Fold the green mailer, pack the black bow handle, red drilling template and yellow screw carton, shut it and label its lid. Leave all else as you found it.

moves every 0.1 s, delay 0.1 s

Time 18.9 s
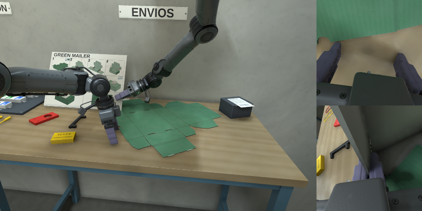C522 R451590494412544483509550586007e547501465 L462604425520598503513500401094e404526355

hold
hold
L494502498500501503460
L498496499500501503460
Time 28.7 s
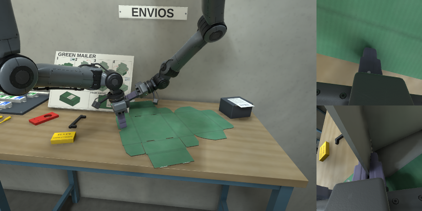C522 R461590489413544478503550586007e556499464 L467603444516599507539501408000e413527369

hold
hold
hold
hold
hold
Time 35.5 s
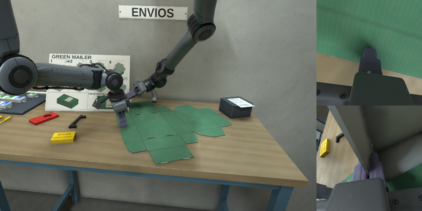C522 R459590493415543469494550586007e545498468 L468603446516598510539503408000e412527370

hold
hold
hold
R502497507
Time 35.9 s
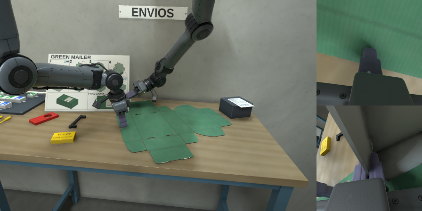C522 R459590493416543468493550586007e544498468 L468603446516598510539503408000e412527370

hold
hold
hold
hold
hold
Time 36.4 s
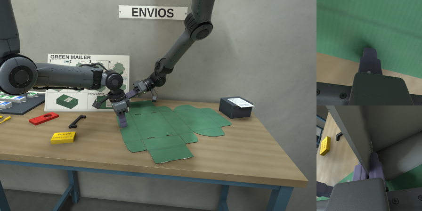C522 R459590493416544467493550586007e543498468 L468604446516598510539503408000e412527370

R500497499
R498497493 L500509491
R498498492500499501500 L500497491
R499499493 L500486492
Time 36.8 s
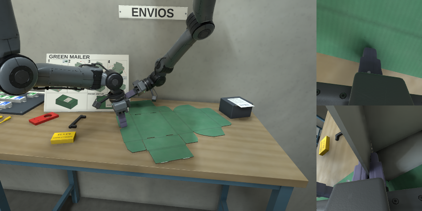C522 R459590492416545468493549587007e545498468 L468603445516598508539502408000e412527370

R500499496499502501500 L500485498
R500499497500505501500 L501492503
R501500496501506502500 L503499505499505500500
R501500495501506502500 L504501510499510500500
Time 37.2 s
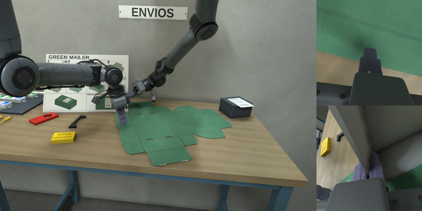C522 R458590490415544471496550587007e548498467 L468599444516598507538500407000e414527367

R501499497500505502500 L504501515500511500500
R500499497500505502500e510501495 L504502515501510500500
L502507511500508500500
R500499499 L502512508500506500500
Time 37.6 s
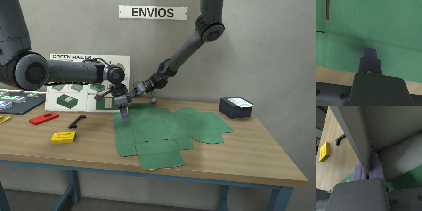C522 R459590488413544477502550587007e554499465 L469600450517598504523500403000e416526375

L501512505
L500509502500501500500
L500509499
L500511499
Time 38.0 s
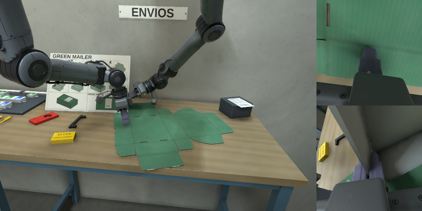C522 R459590488413543478502549587007e554499464 L470603452517598503518500402000e416525380

hold
L500511499
R501499501501500501500 L501500501500500500510
L501500501500500500505
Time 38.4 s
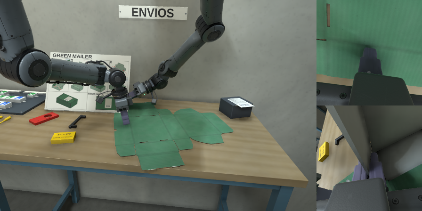C522 R459590488413543477502549587007e554499464 L470603452516599503518500402000e416525380

hold
R501499501500501502500
hold
hold
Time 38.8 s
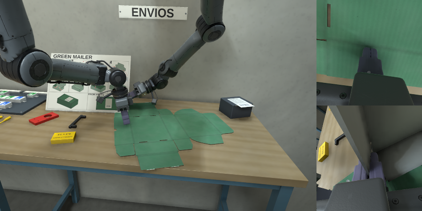C522 R459590489413543478502549587007e555499464 L470603452517599503518500402000e417525380

R501498500500500502500 L500503499500500499500
R503498500499500502500 L500505498
L499508498
R502498502 L499509498
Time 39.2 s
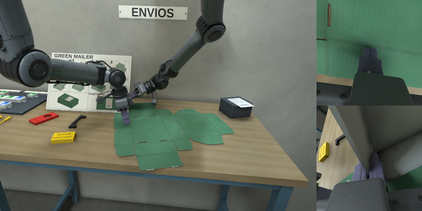C522 R460590488412542478502549587007e555499464 L470603452517598504518500402000e416525380

R500497506 L499509499
R499497510
R499497513 L499509498
R499497515500499501500 L499510496500500500500
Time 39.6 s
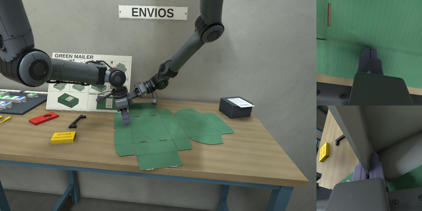C522 R459590490412542477502550586007e554499464 L470603453517598504519501402000e416525381

R500497514
R501497512501499501500
R502497510
R502497509501499500500
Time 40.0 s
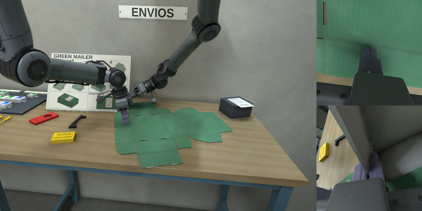C522 R459590492413542475500550586007e550499466 L470603453517598505519502402000e415525381

hold
L500510494
R503497507
hold
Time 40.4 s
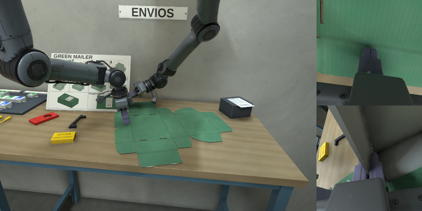C522 R459590492413543475499550587007e550499466 L470603453517598505518502402000e416525380

hold
R502497506500500501500
R502497506
hold
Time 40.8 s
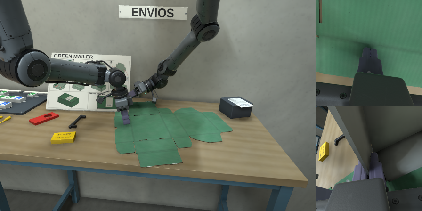C522 R459590492413542474499550586007e550499466 L470604452517598505518502402000e416525380

R502497506
hold
R502497506
hold
hold
R502497506
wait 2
R503497505
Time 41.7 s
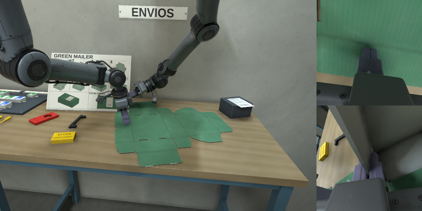C522 R460590493413542474499550586007e549499466 L470603452517598505518501402000e416525380

hold
hold
R502497505
hold
R502497505
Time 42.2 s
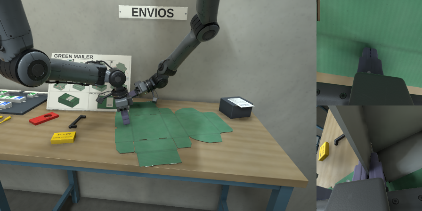C522 R460590493413542474499550586007e549499466 L470603452517598505518501402000e416525380

hold
R502497505
hold
R502497505
hold
R502497505
hold
R502497505
hold
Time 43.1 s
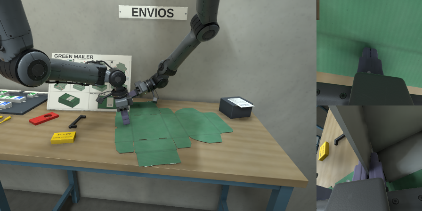C522 R460590493413542474499550586007e549499466 L470604452517598505518501402000e416525380

R503497505
hold
hold
R502497506
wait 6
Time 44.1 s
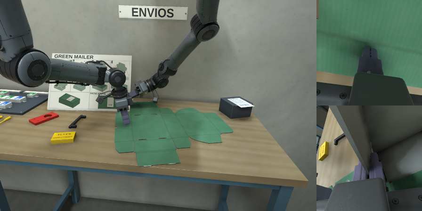C522 R460590494413542474499550586007e549498466 L470603452517598505518501402000e416525380

R501497500 L500504497
R500497497 L500498497
R500498497 L500490497
R499499497 L500484496
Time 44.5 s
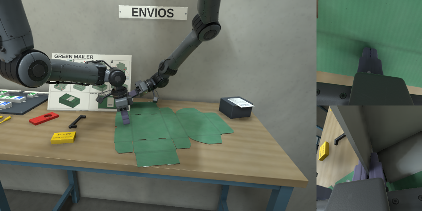C522 R461590493413543475500550586007e551498466 L470602451517598504518501402000e416525380

R499500493500501501500 L498488480500501499500
R499500488500503501500 L497497461500503499500
R500501485500504501500 L495502450500504500500
R500500485500503501500 L495502450500504500500
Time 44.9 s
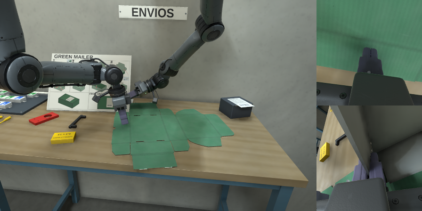C522 R460590489412543478502550587007e554499465 L469599440518598504516501401000e415527370

R499499487500503501500 L495502452500504500500
R498499488500503501500 L496503453499504500500
R500500492500502501500 L496508457499503500500
L497513465500503500500
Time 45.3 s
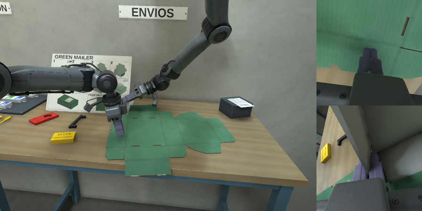C522 R460590484411542482506550586007e560500461 L468600418518598502510500400000e406526354

L497513481
L499510495
L501507501
R500499501500500500500 L501509500
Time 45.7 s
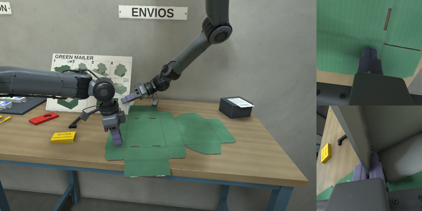C522 R460590483411542482506550586007e560500461 L467603411518598502508501400000e398524351

hold
hold
hold
hold
hold
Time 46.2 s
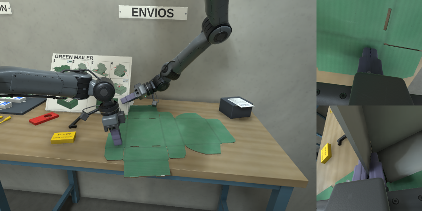C522 R460590483411542482506550586007e560500461 L467603411517599502508501400000e398524351

R501498505 L502510501
R501498510 L503511501
R501498514
R502498516
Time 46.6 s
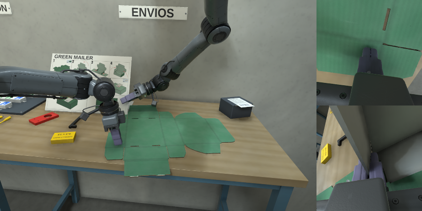C522 R459590484411542481506551586007e559500461 L467603411517599502508501400000e398524352

R503499514501499500500
R503500511501496500500
R503499509501495500500
R503499507501495499500 L500511497
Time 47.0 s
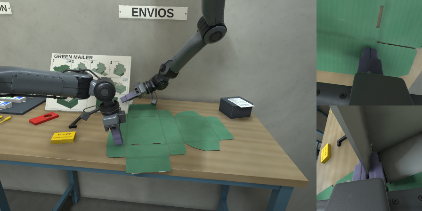C522 R459590487412542478502551586007e556500463 L468603412517598503508502400000e398524352

R504500506501496500500
hold
hold
R503499504
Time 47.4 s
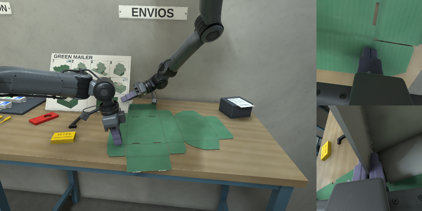C522 R459590488413542475500550586007e553499465 L467603411517598503508501400000e398524352

R502499503500502500500
R502499503500505500500
R502499503500506501500
R502500503501507501500
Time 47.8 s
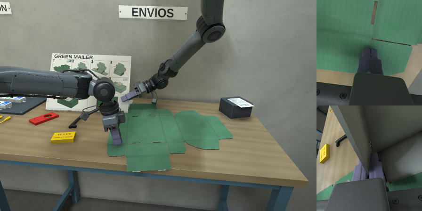C522 R459590489412542479504551586007e555499464 L467604411517599502508501400000e398524352

R501500502500507500500
R502500502500508499500
R501499502500509499500
R501500502500509499500
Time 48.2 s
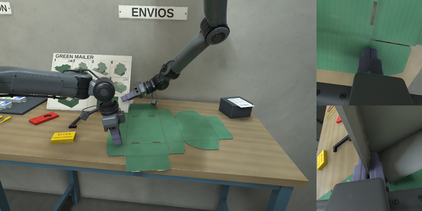C522 R459590490410542487511550586008e558501461 L467604411517599502508501400000e398524352

R501500502
R501500502500504499500
hold
hold
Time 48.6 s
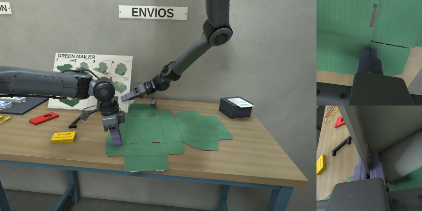C522 R459589490409541492515551585008e561502459 L467604411517599502508501400000e398524351

R502501501500499498500
R501501501500496499500
R501500501500495498500
R502500502501494498500
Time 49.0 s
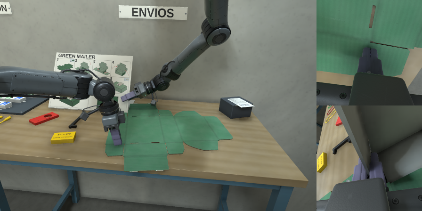C522 R459590490410541488511551585007e559502460 L467604411517599502508501400000e398524352

R502500502501494499500
R502500501501493499500
R502500500501492499500
R502499501500493500500
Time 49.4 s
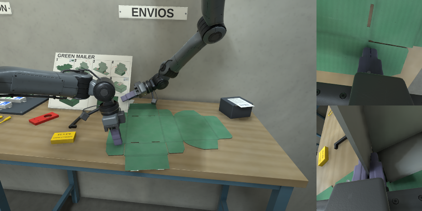C522 R459590490412542480505550586007e556500463 L467604411517599502508501400000e398524352

R503499501500495500500
R502499501
R502499501
hold
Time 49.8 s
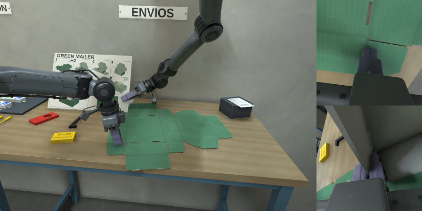C522 R459590490413543476502551586008e553499465 L467604411517599502508501400000e398524352

R502499501501501501500
R501499502501504501500
R502499502500505501500
R501499502500506501500
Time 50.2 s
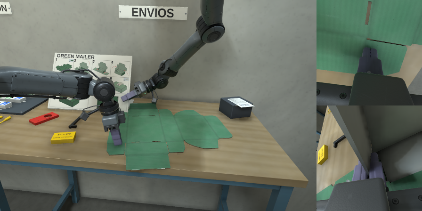C522 R459590491412543480505550586007e555500464 L467604411517599502508501400000e398525351

R501499501501507501500
R501499501500507501500
R501500502500508500500e509501494
R501500502500508500500
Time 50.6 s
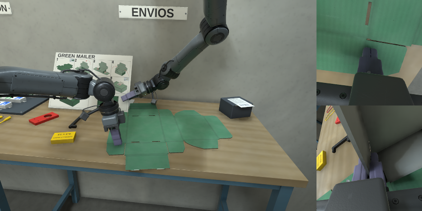C522 R459590491410542487512550586008e558501461 L467604411517599502508500400000e398524351

R501499502500506500500
hold
R501500501500499499500
R501501501500496499500
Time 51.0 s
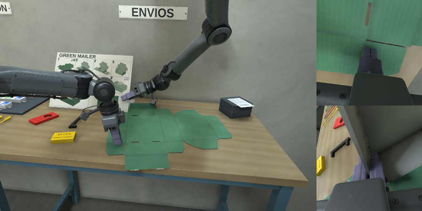C522 R459589492409541492515551585008e560501460 L467604411517599502508500400000e398524352

hold
hold
hold
hold
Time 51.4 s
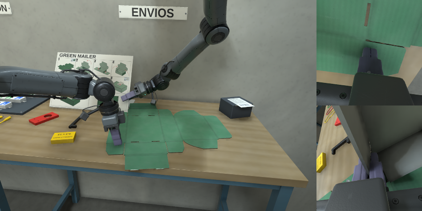C522 R459590491410542488512551585007e558501461 L467604411517599502508501400000e398524352

hold
hold
R501499501 L503504500
L503497500
L503487501
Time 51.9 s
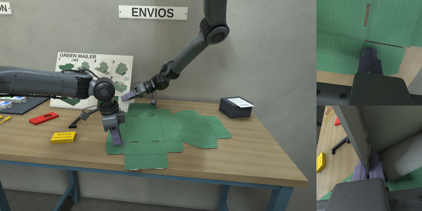C522 R459590492410542488512551585007e558501461 L467603411517599502508500400000e399524351

L499481505501500500500
R500500496500500500500 L492488522505501501500
R499500492 L486498542510503502500
R499501491 L483501552512503503500
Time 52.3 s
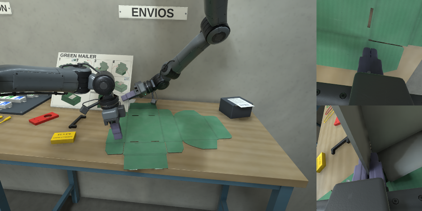C522 R460589491410542489513550586007e559500461 L467598415517598505507504400000e399524351

R499501490500499500500 L483501551512502503500
R499501489500498499500 L484501550512502503500
R499500490 L482502550512503504500
R499500494 L483501551512503503500
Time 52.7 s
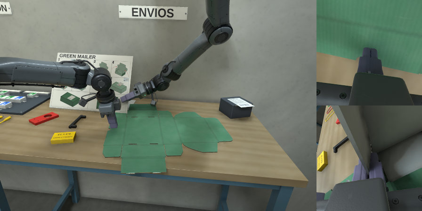C522 R459589487410542489513550586007e561501460 L458598437512597522502522402000e390522366

R500501498 L484501550512503503500
R500501500499498499500 L484500549512503503500
L485500548512502503500
L486500544511502503500
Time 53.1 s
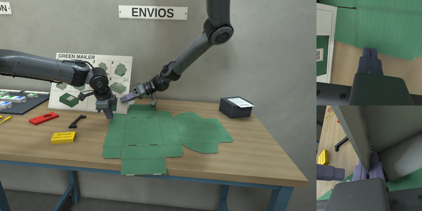C522 R459589486410542488512550586007e561501459 L450599459508592539496539408000e385518379

L489500536509502502500
L493500520505501501500
hold
hold
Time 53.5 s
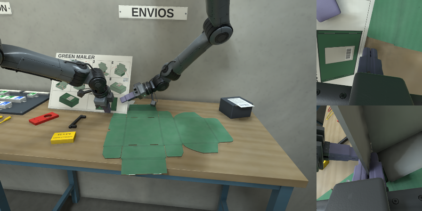C522 R459589486410542487512550586007e561501460 L444599475505587550492550414000e384515387

hold
hold
R501501499 L500501500
R503501500 L500501499
R503501500 L501501499
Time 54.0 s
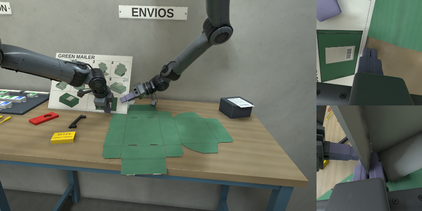C522 R459590486410542487511550586007e561501460 L444599474505586550492550414000e384515387

R502501500499499498500
hold
hold
hold
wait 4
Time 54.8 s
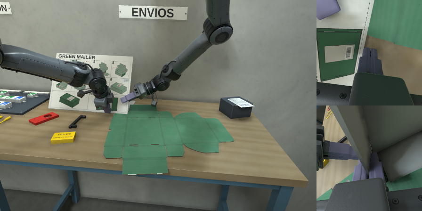C522 R460590486411543487511550586007e561501460 L444599474505587550492550414000e384515387

hold
hold
hold
hold
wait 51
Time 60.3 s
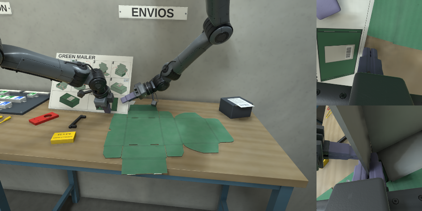C522 R460590486411543487511550586007e561501460 L444599474505587550492550414000e384515387

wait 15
L500501500
R501500500 L502505503
R502500500 L505510505
L506513505
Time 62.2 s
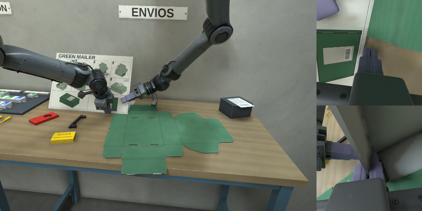C522 R460590486411543487511550586007e561501460 L445601475505587550492550414000e385515387

R502500500 L505513504
L505507502
L506505501
R501499501 L508505501
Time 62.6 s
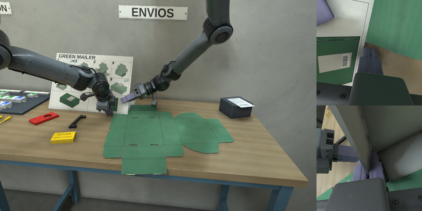C522 R460590486411543487511550586007e561500460 L446604476504587550492550414000e389516389

L509505500
R500500501 L511505500
R500500501 L512505500
R500499501
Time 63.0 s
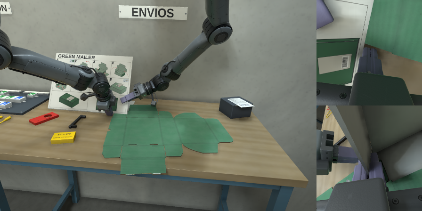C522 R459590486411543486511550586007e561500460 L446604476504587550492550414000e389516389

L513505500
R502500501500500500500
R501500500
L513505500
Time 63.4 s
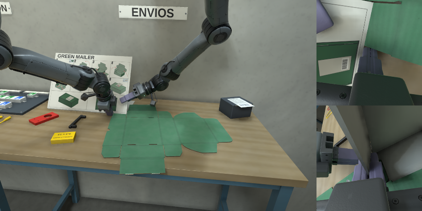C522 R458590486411543486511550586007e560501460 L446604476503587550492550414000e389516390

hold
R497499500
R493499499 L505505495
L506505496
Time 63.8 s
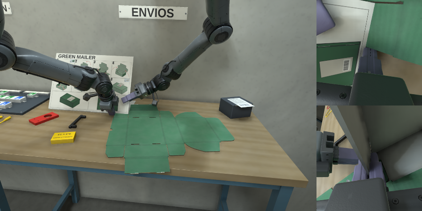C522 R460590486411544486511550586007e561500460 L448604477504586550493551414000e390516390

hold
hold
hold
hold
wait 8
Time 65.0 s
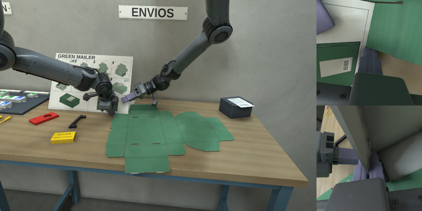C522 R460590486411544486511550586007e561500460 L448604477504586551493551414000e390516390

hold
hold
hold
hold
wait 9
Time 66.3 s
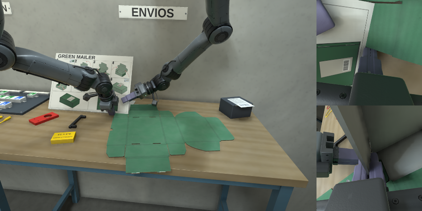C522 R460590487411544486511550586007e561500460 L448604477504586551493551414000e390516390

hold
hold
hold
hold
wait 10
